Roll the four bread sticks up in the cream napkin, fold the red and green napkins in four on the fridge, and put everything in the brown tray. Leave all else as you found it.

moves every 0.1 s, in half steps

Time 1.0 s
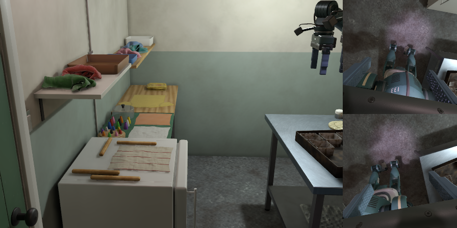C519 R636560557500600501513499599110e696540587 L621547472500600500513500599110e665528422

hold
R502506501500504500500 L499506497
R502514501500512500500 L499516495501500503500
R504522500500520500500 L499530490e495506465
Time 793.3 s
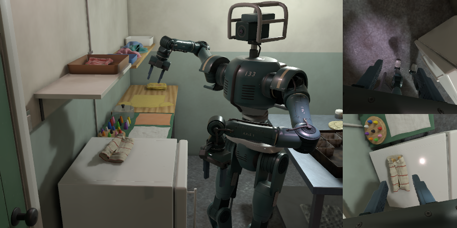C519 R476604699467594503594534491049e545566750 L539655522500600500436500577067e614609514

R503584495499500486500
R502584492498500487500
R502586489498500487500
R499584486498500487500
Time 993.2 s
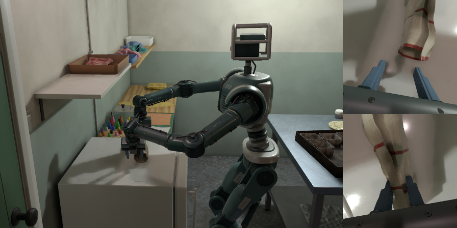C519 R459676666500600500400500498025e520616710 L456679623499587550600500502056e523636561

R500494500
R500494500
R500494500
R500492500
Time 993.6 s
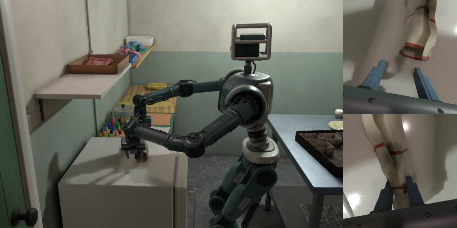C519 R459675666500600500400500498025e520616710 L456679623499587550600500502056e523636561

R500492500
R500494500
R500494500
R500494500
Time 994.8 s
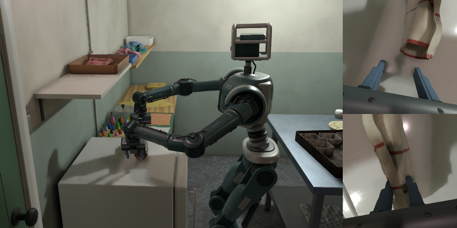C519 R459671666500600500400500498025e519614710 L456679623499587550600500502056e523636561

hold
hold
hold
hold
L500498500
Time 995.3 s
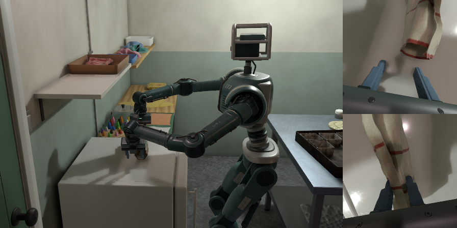C519 R459671666500600500400500498025e519614710 L456679623499587550600500502056e523636561

L501490498498500499500
L503482495494500499500
L505472491490500501500
L505464491488500500500
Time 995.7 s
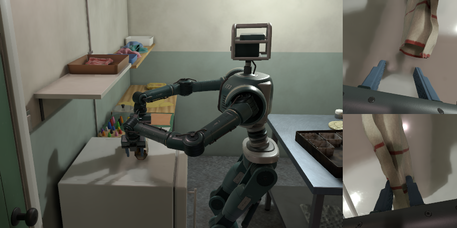C519 R459671666500600500400500498025e519614710 L456675622499589546600500502056e523634560

L505462491487500499500
L505462491485502498500
L506460490484500500500
L506462490487500499500
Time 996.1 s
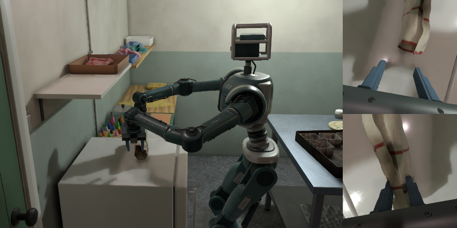C519 R459671666500600500400500498025e519614710 L458667620499593536600500502056e521629561

L505470491491500499500
L503480495493500500500
L502490497
L500496500
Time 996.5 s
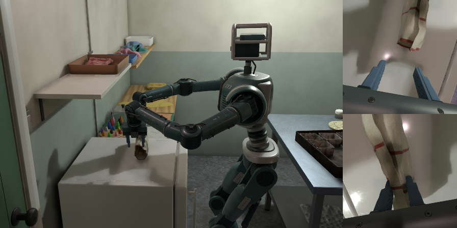C519 R459671666500600500400500498025e519614710 L458662619499595531600500502056e520627561

hold
hold
L511494490496500500500
L525486477494500499500
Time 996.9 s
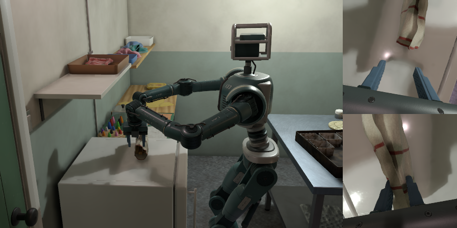C519 R459671666500600500400500498025e519614710 L460661618499596529600500503056e520626560

L536478466491500499500
L545476459487500499500
L549474459487500499500
L553474461487502499500
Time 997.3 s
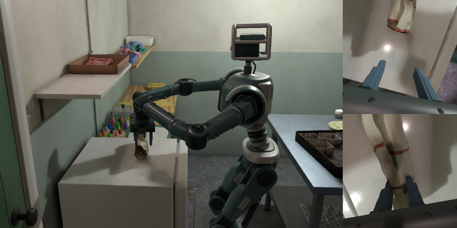C519 R459671666500600500400500498025e519614710 L470656609499598521600500503056e525624553

L557474462487502499500
L555476465488504500500
L557478466489504498500
L559478467489504498500
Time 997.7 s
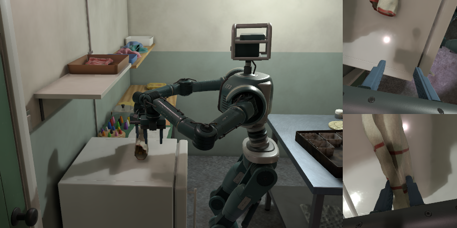C519 R459671666500600500400500498025e519614710 L482651602500599512600500500056e532621545

L559478470489504498500
L559478470489504498500e533480471
L560478473489506498500e532478473
L561480475488506500500
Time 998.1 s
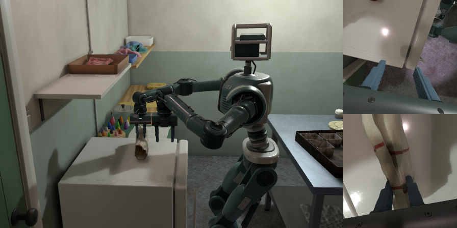C519 R459671666500600500400500498025e519614710 L495647595500600504600500496056e539617539

L549486480
L533490487496502500500
L517496494
hold
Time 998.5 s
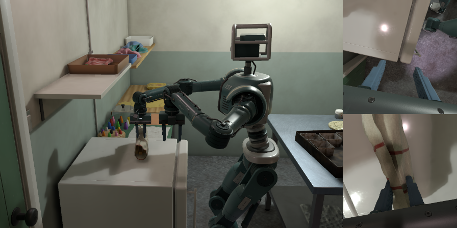C519 R459671666500600500400500498025e519614710 L501645593500600500600500495056e544615536

hold
hold
hold
R501500503 L500500500 B500500501
R501500505 B500500502
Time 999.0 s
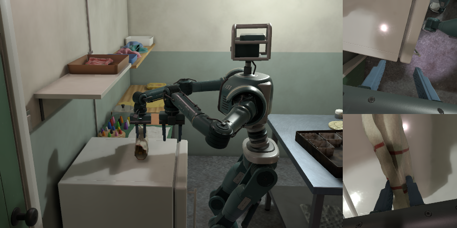C519 R459671666500600500400500497025e519614711 L501645593500600500600500495056e544615536

R502500508500502500500 B500501504
R501498510 B500501505
R502498513501502498500 B501501506
R503498515500504500500 B501501507
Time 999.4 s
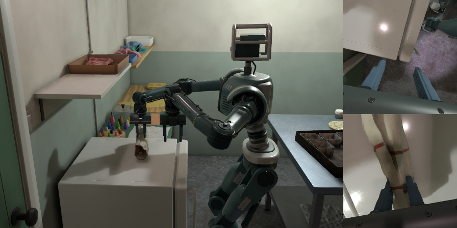C519 R459671666500600500400500497025e518614712 L502645591500600500600500497056e545615535

R501500519500504500500 B501501508
R502500520500504500500 B500501509
R503500523500504500500 B500502510
R504498525500504500500 B501502511
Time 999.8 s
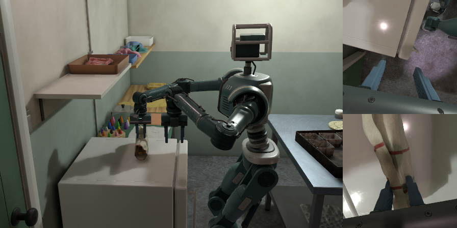C519 R459671666500600500400500498025e516614714 L504645587500600500600500500056e548615533

R504498528500504500500 B501502512
R503500530500504500500 B501502513
R504500533500506500500 B501502514
R505498535500506500500 B501502515
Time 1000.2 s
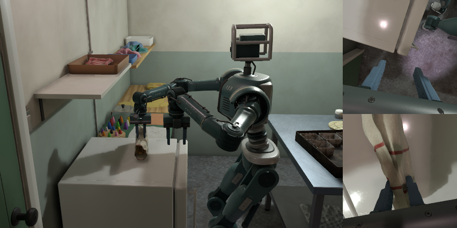C519 R459671666500600500400500498025e514614717 L506645583500600500600500504056e553615530

R504500537501506498500 B501503516
R506500538501508498500 B501503516
R506500541500508500500 B501503518
R505498542500508500500 B501503519
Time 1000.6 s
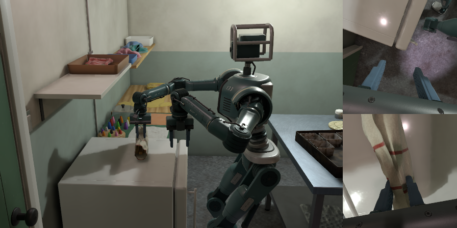C519 R459671666500600500400500498025e511614720 L510645577500600500600500509056e559615526

R505498542500508500500 B501503519
R506498545500508500500 B501503520
R507500548500508500500 B501503521
R507500548500508500500 B502503521
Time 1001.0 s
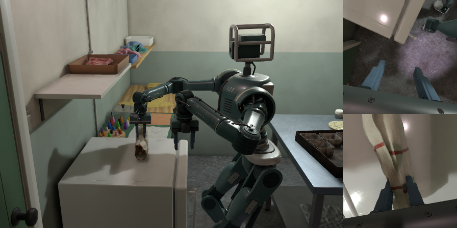C519 R459671666500600500400500498025e507615723 L514645570500600500599500515056e566615523

R506500550500508500500 B502503521
R506498552500508500500 B501504522
R509498552501510498500 B501504523
R508498553501510498500 B501504524
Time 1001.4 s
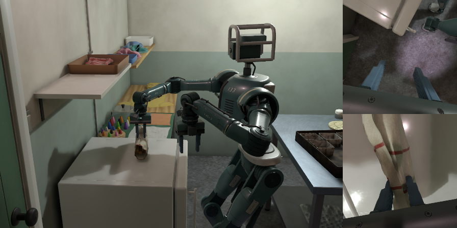C519 R459671666500600500400500498025e504615725 L520645563500600500598500521056e574615519

R508500553500510500500 B502503524
R507500555500510500500 B502504524
R507498555500510500500 B502504524
R509500556500508500500 B501504525
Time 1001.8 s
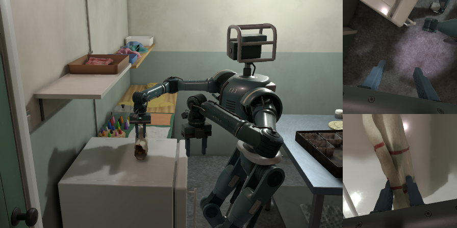C519 R459671666500600500400500498025e501615727 L526645555500600500596500528056e584615516

R508500558500510500500 B501504526
R508500558500510500500 B501504526
R508498558501510498500e520492549 B502504525
R508500558501510498500e519490546 B502504525
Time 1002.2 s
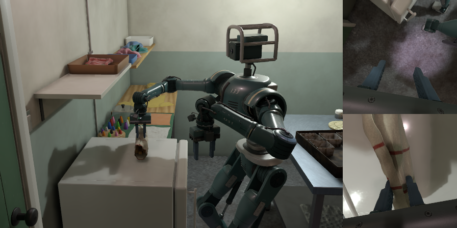C519 R459671666500600500400500498025e499614729 L533645548500600500593500536056e594615513

R508500558500510500500 B502504525
R510500559500510500500 B501504526
R508498558500510500500 B501504525
R508498558502510501500 B502504525
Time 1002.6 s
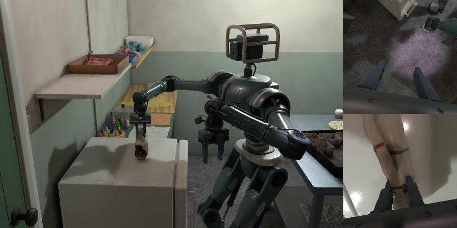C519 R459671666500600500400500498025e497613730 L541645542500600500590500543056e604615512

R509500556502510501500 B502504525
R509500556501510498500 B502504525
R508500553501510498500 B501503524
R508500553500510500500 B501503523
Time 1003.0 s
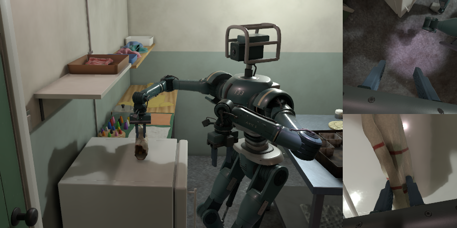C519 R459671666500600500400500498025e496613730 L549645536500600500587500549056e614615511

R505500554500510500500 B501504523
R506498552500508500500 B502504523
R507498551500508500500 B502504523
R507498548500508500500 B502503522
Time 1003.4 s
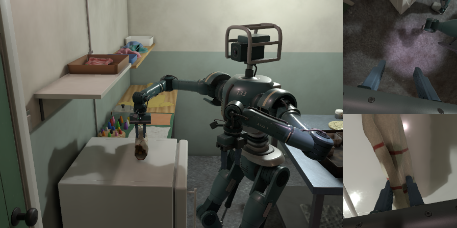C519 R459671666500600500400500498025e496613731 L556645531500600500583500555056e624615510

R507500548500508500500 B501503521
R508500546500508500500 B501503520
R506500545500508500500 B501503520
R505498542501508498500 B501503519
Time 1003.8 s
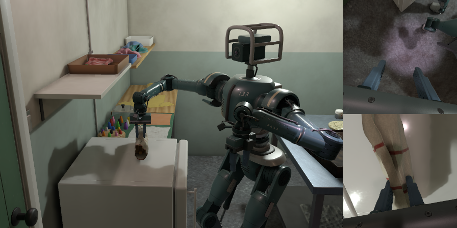C519 R459671666500600500400500497025e496612731 L563645527500600500580500560056e632615511

R505500542501508498500 B501503519
R506500541500508500500 B501503518
R506500538500506500500 B501503517
R505500535500506500500 B501503516
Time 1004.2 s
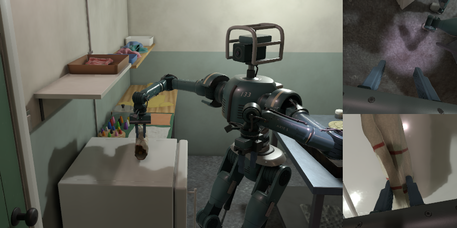C519 R459671666501600500400501497025e496611730 L570645524500600500577500564056e639615511

R504498533502506501500 B501502515
R502498532502506501500 B501502514
R503500530500506500500 B501502512
R503500527 B501502511
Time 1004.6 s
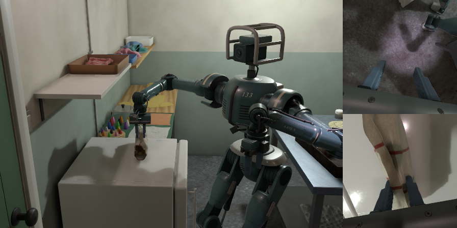C519 R459671666500600500400500498025e497611729 L575645522500600500574500567056e645615512

R503498523500504500500 B501502511
R503500523500504500500 B501501510
R502500520500504500500 B500501509
R502500517 B500501508
